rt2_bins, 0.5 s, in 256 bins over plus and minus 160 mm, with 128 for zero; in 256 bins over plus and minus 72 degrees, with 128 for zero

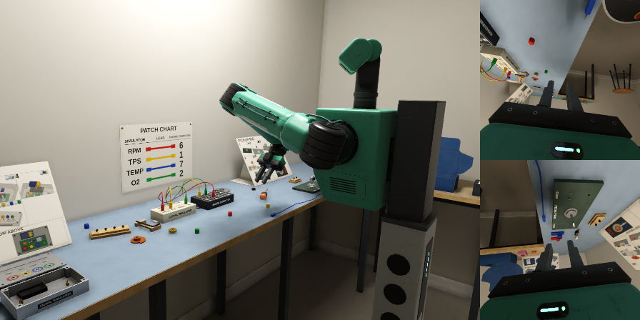R 451 -516 168, 19 -68 -71, 97 25 2, 31. L 454 2 167, 2 71 -70, -100 2 0, 26. Base. Camera -342 1117 504, 62 -76 -18, -77 -64 3

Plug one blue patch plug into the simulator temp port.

0 128 128 128 128 128 128 184 128 128 128 128 128 128 195 104 60 128
